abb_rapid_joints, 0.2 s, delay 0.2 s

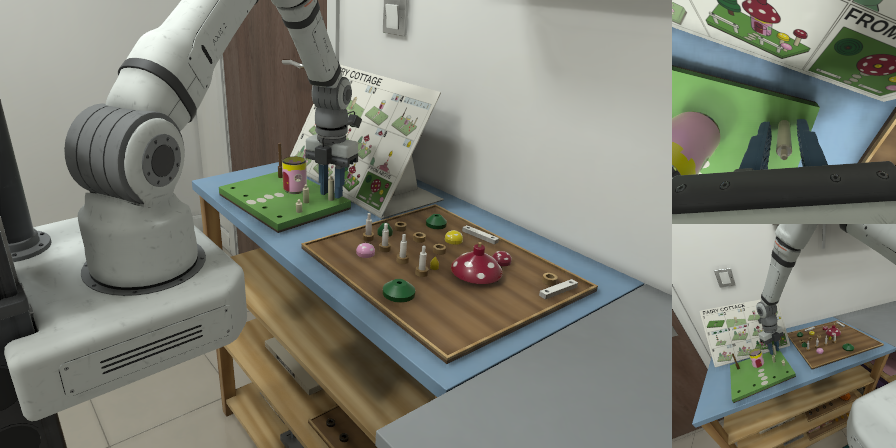R joints -28 48 96 0 36 5, 566 264 846, 0 0 -100, 38 -92 0, 28. Torso joints 537. Base. Camera -125 -709 1342, 53 73 -44, 81 -58 1
MoveAbsJ [-27.5,48.0,96.2,0.1,35.7,5.0], vmax, fine, tool0;
g_MoveTo 27.7;
Set_torso [537.0];
Set_base [0.0,0.0,0.0];

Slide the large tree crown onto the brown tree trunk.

MoveAbsJ [-27.4,45.2,96.5,0.2,38.2,4.9], vmax, fine, tool0;
g_MoveTo 67.7;
Set_base [0.2,0.0,0.0];
